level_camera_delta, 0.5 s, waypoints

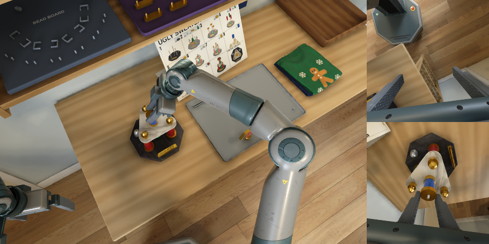R -126 837 423, -45 89 -2, 3 0 -100, 38. L -408 813 90, 0 100 0, -98 0 -19, 128. Base. Camera 1054, -1 91 42, 100 1 0

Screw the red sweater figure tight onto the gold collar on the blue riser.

R517496499501492498512 L500500500 B500500500
